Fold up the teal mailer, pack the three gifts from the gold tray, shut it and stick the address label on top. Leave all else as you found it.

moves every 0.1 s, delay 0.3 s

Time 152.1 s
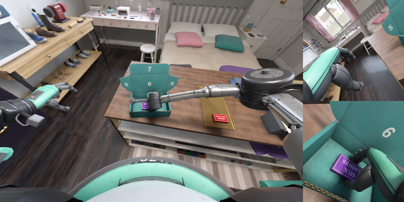C554 R502636339500600500495500600054t515513624i523582625m506581626r490543556l478542551e586554302 L409594321508590543485543411071t515497625i524410625m506410625r490460566l479461560e385516214 E500552

Rr500498507l501498506
Rr500500504l500499503
Rr500500503l501498504
Rr500500502l501499503
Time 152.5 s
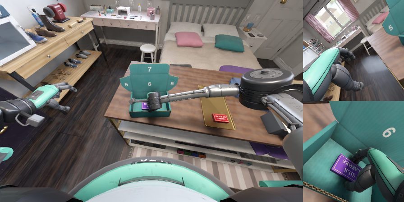C554 R502636339500600501495499600069t515506624i524589626m506589626r490541559l478541553e586554302 L409594321508590543485543411071t515497625i524410625m506410625r490460566l479461560e385516214 E500552

R501502501r500500502
Rr500500502
Rr500500502l500500501
hold
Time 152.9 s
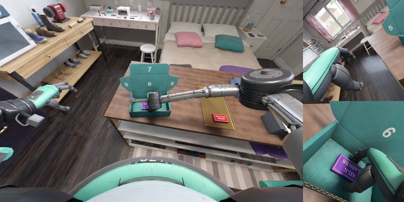C554 R502636339500600501495499600070t515504624i524589626m506589625r490541564l479539559e586554302 L409594321508590543485543411071t515497625i524410625m506410625r490460566l479461560e385516214 E500552

Rr500499501
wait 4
R501501501
hold
hold
R501502501
hold
R501500501
R501490501
R501478501
R501467500e495483507
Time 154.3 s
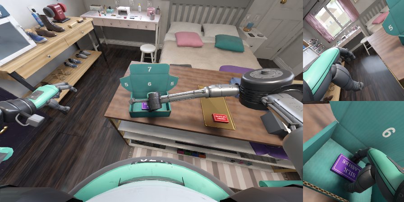C554 R502636338500600501495499600070t515504624i524589626m506589625r490540566l479539559e586554302 L409594321508590543485543411071t515497625i524410625m506410625r490460566l479461560e385516214 E500552

R501461499e496480507
R501458499e494479507
R505460499t500498501i500502500m500502500e496479505
R523477499499501500500e510486498
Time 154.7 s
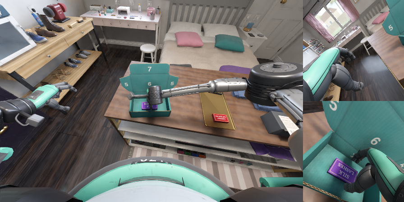C554 R502621338500600501495499600070t515504624i524589626m506589625r490540566l479539559e589547303 L409594321508590543485543411071t515497625i524410625m506410625r490460566l479461560e385515214 E500552

R544494500499503500500t500499500i500502500e524492490
R554501500500503500500e530493485
R555502500500503500500e529493482
R554502500499503500500e528494479
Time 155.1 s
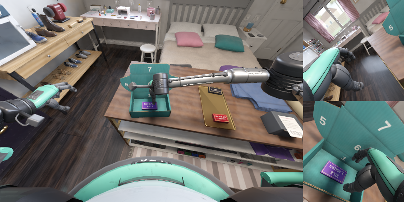C554 R512610337500600501497499600074t515502625i524591626m506591625r490540566l479539559e600541299 L409594321508590543485543411071t515497625i524410625m506410625r490460566l479461560e385516214 E500552

R552502500499503500500e528494476
R552502502500503500500e526494474
R553502505500503500500e521495474
R553503509499504500500e518496475
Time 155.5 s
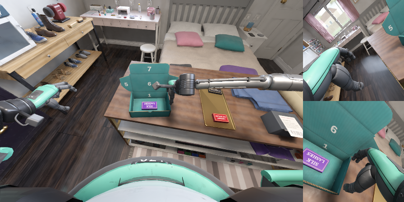C554 R534610336500600501501499600074t515503624i524591626m506591625r490540566l479539559e617538286 L409594321508590543485543411071t515497625i524410625m506410625r490460566l479461560e385515214 E500552

R551503514499504500500e515494478
R549504520499503500500
R548505524500503500500
R547505526500504500500
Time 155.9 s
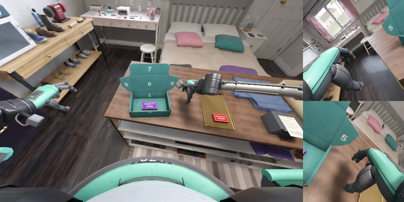C554 R554610339499600501506499600074t515503624i524591626m506591625r490540566l479539559e626537274 L409594321508590543485543411071t515497625i524410625m506410625r490460566l479461560e385516214 E500552

R546505527500504500500
R546505528500504500500
R546505528499504500500
R545505528499503500500e499495503
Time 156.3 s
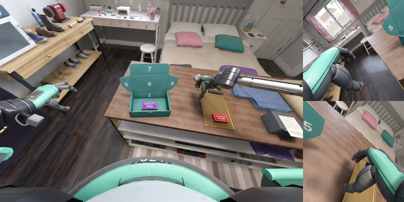C554 R577611350499600501512499599074t515503624i524591626m506591625r490540566l479539559e630536266 L409594321508590543485543411071t515497625i524410625m506410625r490460566l479461560e385516214 E500552

R545505528500503500500
R546505527500504499500
R546506527500504500500
R547506528500504500500
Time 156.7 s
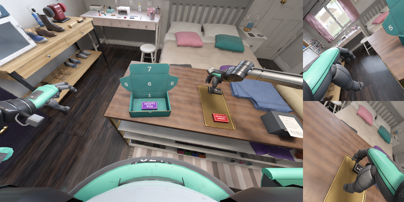C554 R596612362499600500517500598074t515503624i524591626m506591625r490540566l479539559e630536267 L409594321508590543485543411071t515497625i524410625m506410625r490460566l479461560e385515214 E500552

R545509528500503500500
R534520522500502500500
R521530513499502499500
R510523507
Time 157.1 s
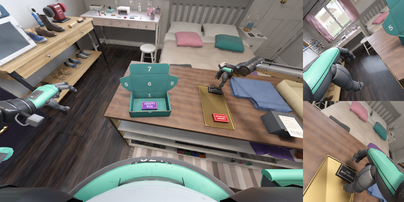C554 R616614373500600501523499597074t515503624i524591626m506591625r490540566l479539559e626538273 L409594321508590543485543411071t515497625i524410625m506410625r490460566l479461560e385515214 E500552

R505510504500500500500
hold
hold
hold
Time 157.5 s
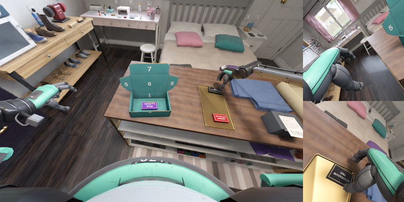C554 R620621376500600501524499597074t515503624i524591626m506591625r490540566l479539559e623541277 L409594321508590543485543411071t515497625i524410625m506410625r490460566l479461560e385515214 E500552

hold
R502514502e504494495
R501524500e502498498
R501527500
R502524501
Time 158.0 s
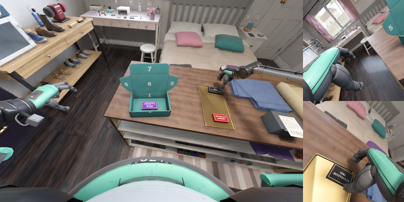C554 R621621376500600501524499597074t515503624i524591626m506591625r490540566l479539559e623541277 L409594321508590543485543411071t515497625i524410625m506410625r490460566l479461560e385515214 E500552

R502521502
R503516502
R502511499
R501506496
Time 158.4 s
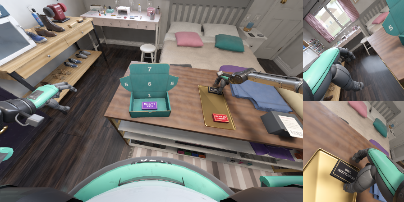C554 R620630375500600501524499597074t515503624i524591626m506591625r490540566l479539559e622544279 L409594321508590543485543411071t515497625i524410625m506410625r490460566l479461560e385516214 E500552

R501504494
R501504494
R501506495
R501508496
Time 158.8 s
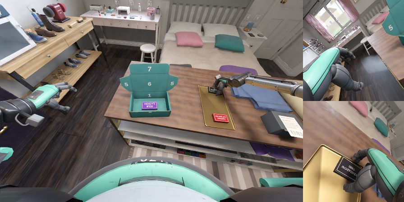C554 R619634372500600501524499597074t515503624i524591626m506591625r490540566l479539559e623545277 L409594321508590543485543411071t515497625i524410625m506410625r490460566l479461560e385516214 E500552

hold
R502505502
hold
Rt500506500i500495500m500495500
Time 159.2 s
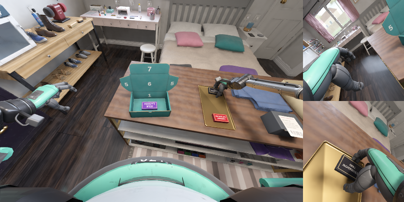C554 R618635369500600501524499597074t515503624i524591626m506591625r490540566l479539559e624545276 L409594321508590543485543411071t515497625i524410625m506410625r490460566l479461560e385516214 E500552

Rt500512500i500489500m500489500
Rt500513500i500489500m500488500
Rt500512500i500489500m500488500
Rt500501500i500499500m500499500
Rt501506500i500499500m500498499r500500499l500501499
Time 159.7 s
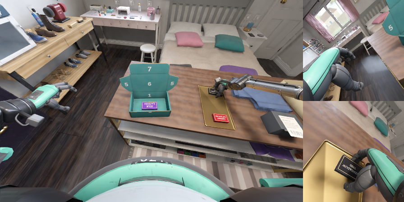C554 R618635369500600501524499597060t515510624i524584626m506584626r490540566l479539559e624545276 L409594321508590543485543411071t515497625i524410625m506410625r490460566l479461560e385516214 E500552

Rt501512498i500497499m500497498r500500497l501500497
Rt501514498i499495499m500495498
Rt500515498i499492499m500492499r500500497l501500497
Ri499491500m500491499r500500497l501500497
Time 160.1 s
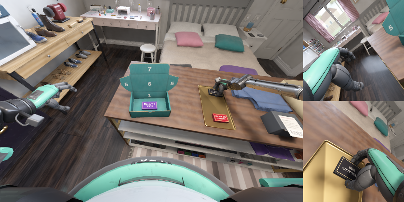C554 R618635369500600501524499597052t515514625i524581626m506581625r490540565l479539559e624545276 L409594321508590543485543411071t515497625i524410625m506410625r490460566l479461560e385516214 E500552

hold
Ri500492499r500500497l500500498
hold
Rr500501497l500501498
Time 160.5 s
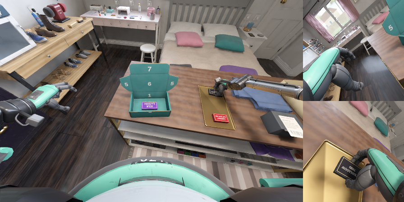C554 R618635369500600501524499597050t515515624i523580626m506580625r491540561l480539554e624545276 L409594321508590543485543411071t515497625i524410625m506410625r490460566l479461560e385516214 E500552

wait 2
R503490502t501515498r499501498l500501499
R502475502
R501461501e515477480
R497455499499499501500r500502499l500501499
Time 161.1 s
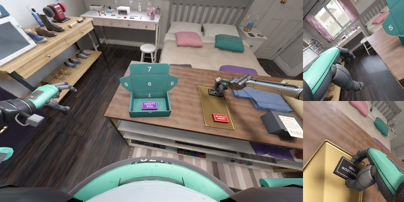C554 R618635369500600501524499597050t515515624i524579625m507580625r491541558l479540552e624545276 L409594321508590543485543411071t515497625i524410625m506410625r490460566l479461560e385515214 E500552

R483462492499498501500
R468474486499497500500 L503497505
R459487481499496500500
R455496479499496501500
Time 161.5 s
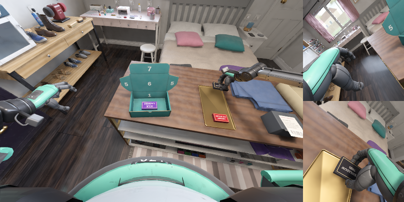C554 R617616368500600501524499597050t515515624i524579625m507580625r490542556l478541551e628538270 L409594321508590543485543411071t515497625i524410625m506410625r490460566l479461560e385515214 E500552

R453501479499496501500
R453502479499496500500e501496498
R453502478499496500500e500496501
R452501478500495501500e498497505
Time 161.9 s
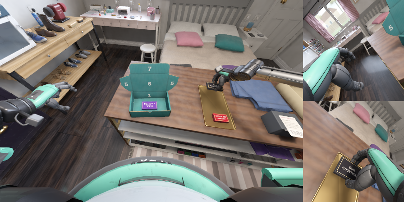C554 R598610358500600501518499598050t515515624i524579625m507580625r490543556l478542551e631536263 L409594321508590543485543411071t515497625i524410625m506410625r490460566l479461560e385515214 E500552

R452502478499495501500e495500511
R453501479499496500500
R452502480499496500500
R450501483499496501500
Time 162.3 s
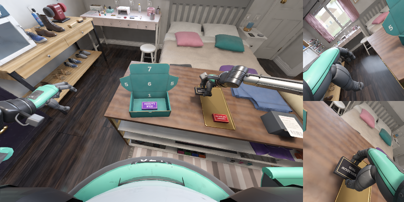C554 R574610347500600501511499599050t515515624i524579625m507580625r490543556l478542551e631536264 L409594321508590543485543411071t515497625i524410625m506410625r490460566l479461560e385516214 E500552

R449502487499496501500e479501537
R449502491500496500500e472501543
R448502496500496500500e465503546
R447502500499497501500e457504548
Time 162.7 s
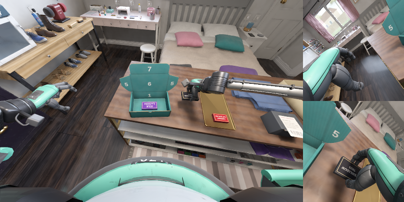C554 R552610338500600501505499600050t515515624i524579625m507580625r490543556l478542551e626537274 L409594321508590543485543411071t515497625i524410625m506410625r490460566l479461560e385515214 E500552

R447502503499497500500
R447502504500497500500t502515498
R446502504500497501500
R448504504500497501500e444505534
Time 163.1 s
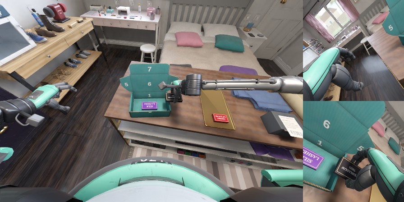C554 R532610337500600500501500600050t515515624i524579625m507580625r490543556l478542551e617538286 L409594321508590543485543411071t515497625i524410625m506410625r490460566l479461560e385515214 E500552

R457511503500497500500
R468516503500497500500
R483513502
hold
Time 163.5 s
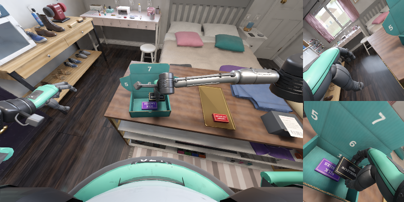C554 R507611338500600501496499600050t516515624i524579625m507579625r490543556l478542551e595542301 L409594321508590543485543411071t515497625i524410625m506410625r490460566l479461560e385515214 E500552

hold
hold
hold
hold
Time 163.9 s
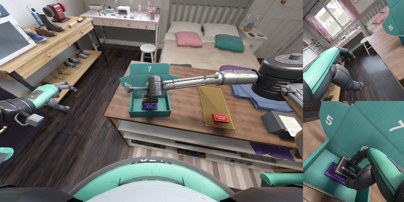C554 R502614338500600500495500600050t516515624i524579625m507579625r490543556l478542551e590544303 L409594321508590543485543411071t515497625i524410625m506410625r490460566l479461560e385515214 E500552

R502514502
R502525503
R501529503e481511504
R501528503e481510504
R501523502
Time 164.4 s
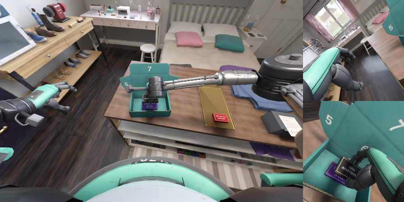C554 R502618338500600500495500600050t516515624i524579625m507579625r490543556l478542551e590547303 L409594321508590543485543411071t515497625i524410625m506410625r490460566l479461560e385515214 E500552

R501518501500499500500
R502513501
R502512501t500511499i499495500m500495499
R501508502t500504500i500498500m500498500
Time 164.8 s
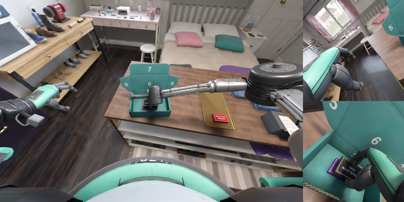C554 R502628338500600500494500600050t516515624i524579625m507579625r490543556l478542551e588551302 L409594321508590543485543411071t515497625i524410625m506410625r490460566l479461560e385516214 E500552

Rt500499500i500501500m500501500
Rt500499500i500501500
Rt500499500i500502500m500502500
Rt500498500i500502500m500503500
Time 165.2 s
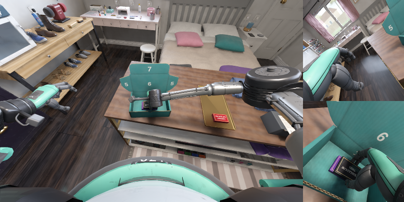C554 R502631339500600501494499600051t515514624i524580625m507580625r490543556l478542551e587552302 L409594321508590543485543411071t515497625i524410625m506410625r490460566l479461560e385516215 E500552

Rt500494500i500506500m500506500r500499501l500499501
Rt500491500i500508500m500508500r500499502
Rt500493500i500506500m500506500r500498506l500499504
Rr500499504l500499504
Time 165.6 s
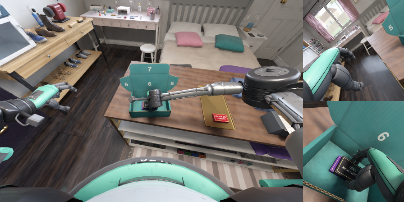C554 R502632338500600501494499600055t515512624i524582625m507582625r490543556l478542551e587553302 L409594321508590543485543411071t515497625i524410625m506410625r490460566l479461560e385516214 E500552

Rl501499506
Rr500498503
Rr500498503l501499504
Rr500499503l500500502
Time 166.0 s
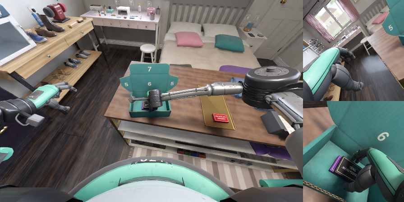C554 R502632339500600501494499600070t515504625i524589625m507589625r490541561l478540555e587553302 L409594321508590543485543411071t515497625i524410625m506410625r490460566l479461560e385516214 E500552

Rr500500502
Rl500500501
Rr500501502
hold
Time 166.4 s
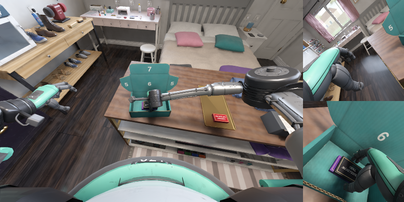C554 R502632339500600501494499600071t515504624i524589625m507589625r490540565l479539560e587553302 L409594321508590543485543411071t515497625i524410625m506410625r490460566l479461560e385516214 E500552

hold
R501492501
R501481501
R501472500e492484507
R501467499e493481507
R501464499e493482506
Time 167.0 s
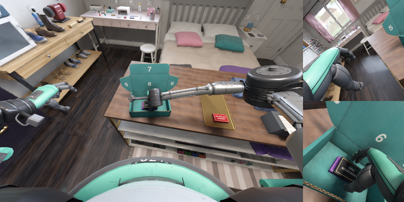C554 R502629339500600501494499600071t515504624i524589625m507589625r490540566l479539560e588552302 L409594321508590543485543411071t515497625i524410625m506410625r490460566l479461560e385516214 E500552

R505467499e495483505
R524480499499501500500t500501500e510488498
R544494500499502500500e526493489
R554500501m500499500e530491484
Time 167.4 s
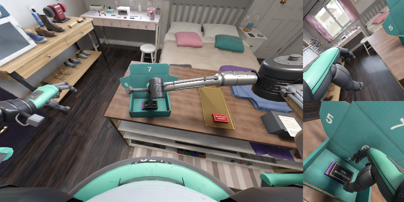C554 R502614338500600501494499600071t515504624i524589625m507589625r490540566l479539560e591545303 L409594321508590543485543411071t515497625i524410625m506410625r490460566l479461560e385516214 E500552

R556502500500502500500
R555502500
R553502500499501500500
R553502499499502500500e526494472
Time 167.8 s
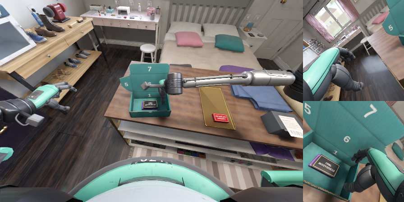C554 R523610337500600501497499600070t515504624i524589625m507589625r490540566l479539560e609539292 L409594321508590543485543411071t515497625i524410625m506410625r490460566l479461560e385516214 E500552

R554503497e523493470
R554504495500502500500e523493466
R553504493500503500500
R553505490499503500500
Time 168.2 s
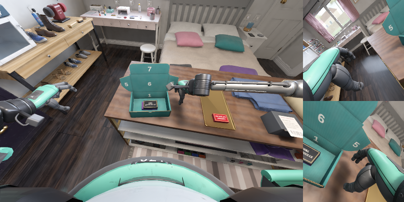C554 R547610336500600501499499600070t515504624i524589625m507589625r490540566l479539560e625537276 L409594321508590543485543411071t515497625i524410625m506410625r490460566l479461560e385516214 E500552

R552506487499502500500
R551507486499503500500
R551507486499503500500
R552506486499503499500
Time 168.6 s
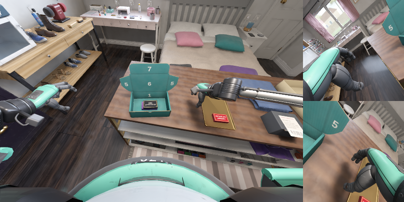C554 R569611331499600501503499600070t515504624i524589625m507589625r490540566l479539560e634536255 L409594321508590543485543411071t515497625i524410625m506410625r490460566l479461560e385515214 E500552

R552506486500503499500
R551507486500502500500
R549509487499502500500e498498462
R536520491499502500500e498501478
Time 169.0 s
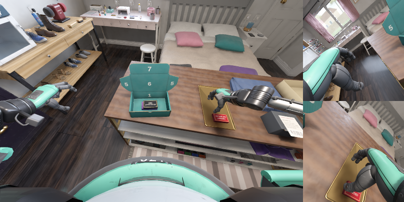C554 R591612325500600501508499600070t515504624i524589625m507589625r490540566l479539560e637535235 L409594321508590543485543411071t515497625i524410625m506410625r490460566l479461560e385515214 E500552

R521529496
R510522499
R504509501
hold
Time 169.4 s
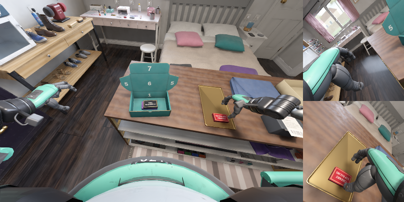C554 R606619320500600501510499599070t515504624i524589625m507589625r490540566l479539560e636534228 L409593321508590543485543411071t515497625i524410625m506410625r490460566l479461560e385515214 E500552

hold
R500513498
R499525496
R499527497
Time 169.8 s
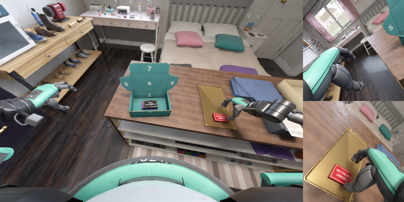C554 R607621320500600501510499599070t515504624i524589625m507589625r490540566l479539560e636534228 L409594321508590543485543411071t515497625i524410625m506410625r490460566l479461560e385515214 E500552

R500523498
R501520500
R502518501
R502512501
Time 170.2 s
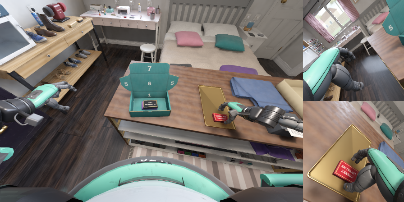C554 R606630318500600501510499599070t515504624i524589625m507589625r490540566l479539560e637536232 L409594321508590543485543411071t515497625i524410625m506410625r490460566l479461560e385515214 E500552

hold
hold
Rt500503500i500497500m500497500
Rt500508500i500491500m500492500
